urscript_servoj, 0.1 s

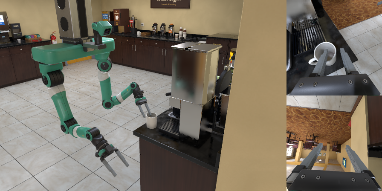R joints 0 12 94 0 -49 0, 535 -200 65, 84 0 -54, 0 100 0, 80. L joints 49 -6 133 -134 100 -49, 312 296 103, 71 -26 -65, -34 -94 0, 41. Torso joints 627. Base. Camera 1215 -823 862, -59 71 -39, 77 64 -1
servoj([-0.0004, 0.2067, 1.6452, -0.0013, -0.8517, 0.0011]) # right
rq_move(0) # right
servoj([0.8507, -0.1018, 2.3162, -2.3466, 1.7425, -0.8589]) # left
rq_move(123) # left
set_torso([0.627])
set_base([0.000, 0.000, 0.0000])

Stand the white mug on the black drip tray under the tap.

servoj([0.0000, 0.2070, 1.6451, 0.0000, -0.8521, 0.0000]) # right
servoj([0.7831, -0.1011, 2.2565, -2.4084, 1.6832, -0.8615]) # left
rq_move(147) # left
